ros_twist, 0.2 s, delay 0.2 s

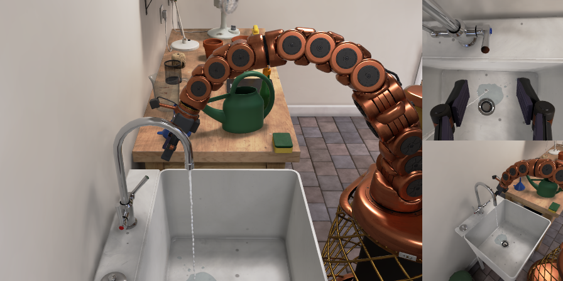R 519 -506 1052, 42 -22 -88, -65 -75 -13, 56. Camera 1139 336 1730, -58 -62 -53, -72 69 -1

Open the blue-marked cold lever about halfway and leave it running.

twist: {linear: {x: -0.034, y: 0.014, z: 0.034}, angular: {x: 0.04, y: 0.04, z: 0.01}}
gripper: {position: 0.056}
